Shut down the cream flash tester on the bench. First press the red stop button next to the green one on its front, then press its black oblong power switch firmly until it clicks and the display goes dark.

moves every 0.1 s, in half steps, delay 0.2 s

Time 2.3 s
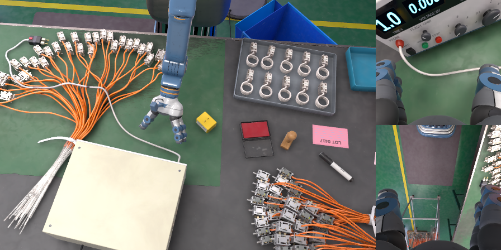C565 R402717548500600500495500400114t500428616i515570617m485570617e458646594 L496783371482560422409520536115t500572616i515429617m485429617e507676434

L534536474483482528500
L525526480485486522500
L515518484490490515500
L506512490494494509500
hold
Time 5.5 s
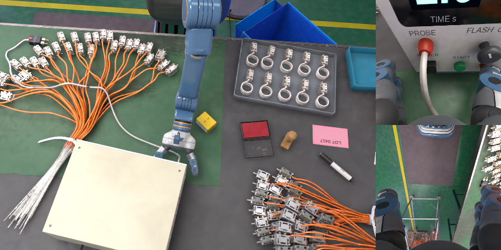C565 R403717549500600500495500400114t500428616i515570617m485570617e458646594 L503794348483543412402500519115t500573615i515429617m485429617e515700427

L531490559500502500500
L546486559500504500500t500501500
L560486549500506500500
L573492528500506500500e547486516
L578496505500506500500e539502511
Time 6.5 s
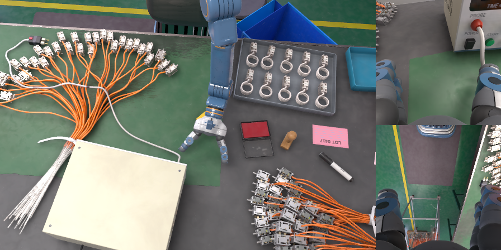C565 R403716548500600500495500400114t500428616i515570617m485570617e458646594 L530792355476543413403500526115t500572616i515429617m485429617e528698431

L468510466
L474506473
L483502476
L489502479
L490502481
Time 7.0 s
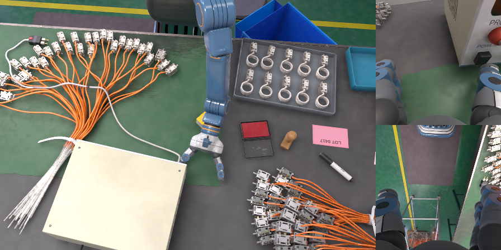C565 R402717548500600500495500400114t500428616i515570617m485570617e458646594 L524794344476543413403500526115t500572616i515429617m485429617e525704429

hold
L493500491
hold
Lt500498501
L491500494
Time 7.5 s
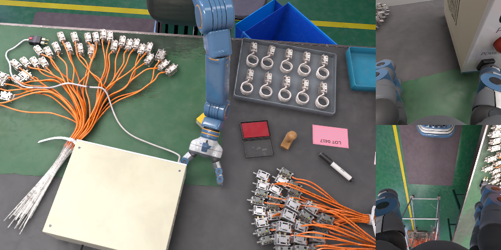C565 R403716549500600500495500400114t500428616i515570617m485570617e458646594 L524794342475543413404500527115t500573615i515429617m485429617e525705429

L497500507
L506498524t500497501
L522490543t500498501
L533478558t500499501
L537462566t500501500e519448516
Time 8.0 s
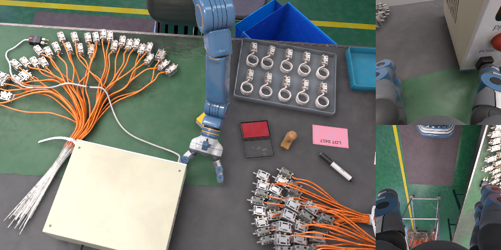C565 R402717548500600500495500400114t500428616i515570617m485570617e458646594 L525794345476543413404500527115t500571616i515429617m485429617e526702430

L531450570e504436517
L522440569e492434516
L515434566e493436519
L508438557
L503448546e500452522
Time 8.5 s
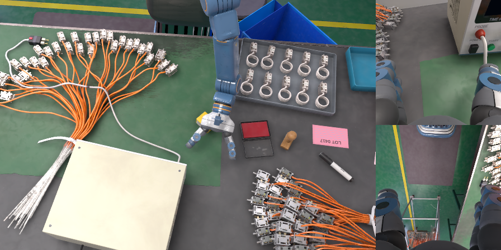C565 R402717548500600500495500400114t500428616i515570617m485570617e458646594 L534781363477543413403500526115t500572616i515429617m485429617e524683434

L498464532e495472513
L495480519e498486506
L496492509e506498502
hold
hold
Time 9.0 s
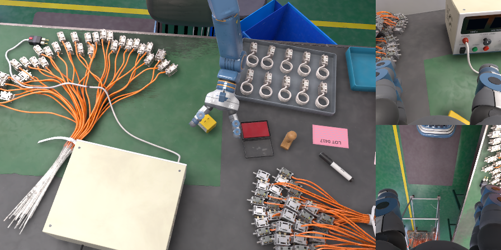C565 R402716548500600500495500400114t500428616i515570617m485570617e458646594 L535770373477543413403500526115t500572616i515429617m485429617e521674437

hold
hold
hold
hold
hold
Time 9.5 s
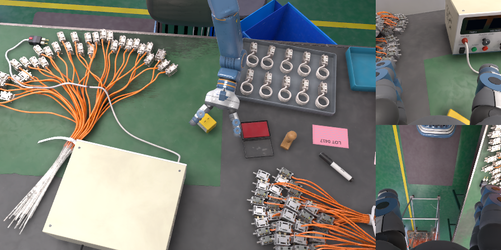C565 R402717548500600500495500400114t500428616i515570617m485570617e458646594 L536770373477543413403500526115t500572616i515429617m485429617e521674437

hold
hold
hold
hold
hold
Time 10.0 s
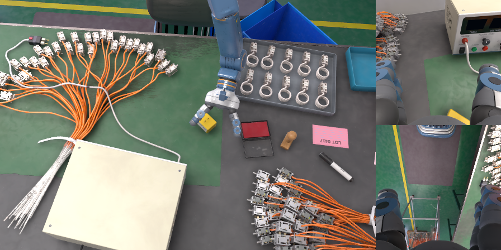C565 R402717548500600500495500400114t500428616i515570617m485570617e458646594 L536770373477543413403500526115t500572616i515429617m485429617e521674437

done
